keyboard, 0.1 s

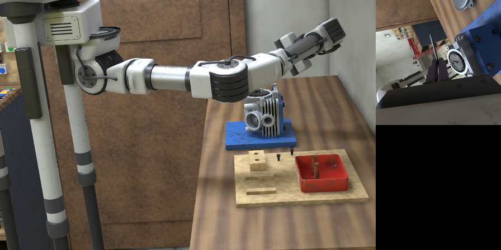R 195 454 1772, -72 50 48, 43 86 -26, 5. Base. Camera 657, -3 32 95, 100 8 0

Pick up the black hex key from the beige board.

> f1 w1
